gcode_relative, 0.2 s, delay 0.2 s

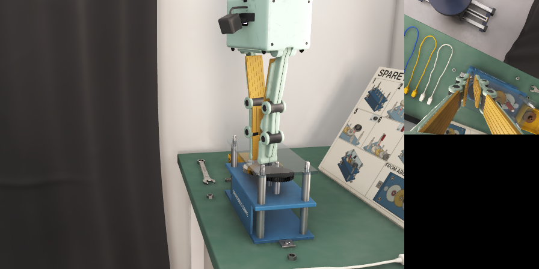R 508 -568 170, 0 0 -100, 96 28 0, 12. Base. Camera -143 -348 370, 95 -17 -25, -18 -98 0

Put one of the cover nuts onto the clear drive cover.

G91 G1 X0.0 Y0.0 Z-4.9 A0.0 B0.0 C0.0 S0.0
